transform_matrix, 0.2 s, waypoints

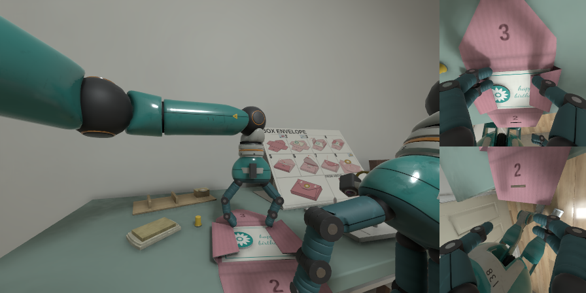R 328 -69 52, -15 60 -79, 17 -77 -61, 66, tips 0 -42 142, 12 41 143, -12 41 143. L 549 -3 19, -10 0 -100, 8 -100 -1, 64, tips 0 41 141, 12 -41 142, -12 -41 142. Base. Head 9 0. Camera 185 14 191, 99 15 0, 15 -99 0
right matrix: 0.975 0.168 -0.147 0.328 0.223 -0.772 0.596 -0.069 -0.014 -0.614 -0.790 0.052; gripper: 0.066; thumb: 0.000 -0.042 0.142; index: 0.012 0.041 0.143; middle: -0.012 0.041 0.143
left matrix: 0.992 0.080 -0.098 0.549 0.080 -0.997 0.000 -0.003 -0.098 -0.008 -0.995 0.019; gripper: 0.064; thumb: 0.000 0.041 0.141; index: 0.012 -0.041 0.142; middle: -0.012 -0.041 0.142
base: 0.000 0.000 0.000
head: 0.155 0.001

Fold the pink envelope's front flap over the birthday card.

right matrix: 0.974 0.170 -0.149 0.324 0.226 -0.771 0.595 -0.070 -0.013 -0.613 -0.790 0.047; index: 0.012 0.040 0.144; middle: -0.012 0.042 0.143
left matrix: 0.991 0.084 -0.107 0.548 0.086 -0.996 0.023 0.001 -0.105 -0.032 -0.994 0.011; gripper: 0.062; thumb: 0.000 0.038 0.141; index: 0.012 -0.040 0.142
head: 0.153 0.002
